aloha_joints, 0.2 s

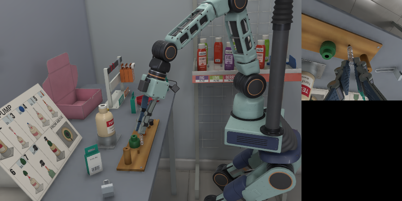R joints -35 11 22 108 -8 38 6, 340 438 112, 24 33 -91, -82 58 -1, 11. Torso joints 219. Base. Camera -109 1242 574, 42 -83 -37, -90 -42 -7
[-0.611, 0.190, 0.389, 1.884, -0.139, 0.662, 0.113, 0.08, 0.219, 0.000, 0.000, 0.000]

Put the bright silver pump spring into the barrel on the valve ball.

[-0.583, 0.184, 0.376, 1.782, -0.120, 0.768, 0.094, 0.05, 0.219, 0.000, 0.000, 0.000]
